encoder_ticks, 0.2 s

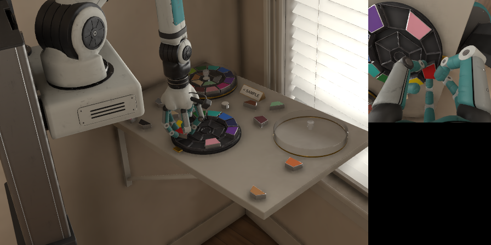R joints -35 49 128 1 3 -119, 349 205 47, 0 0 -100, -89 45 0, 32, tips 0 -23 147, 26 -9 108, 14 19 147, -15 20 147, -25 -9 108. Torso joints 874. Base. Camera -103 -1139 956, 27 80 -53, 93 -37 -8
1647,2611,3500,2060,2081,694,32,0,-23,147,26,-9,108,14,19,147,-15,20,147,-25,-9,108,874,0,0,2048

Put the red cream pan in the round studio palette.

1652,2591,3513,2052,2087,738,18,0,-16,144,26,-9,109,11,15,145,-10,12,143,-26,-8,109,874,0,0,2048
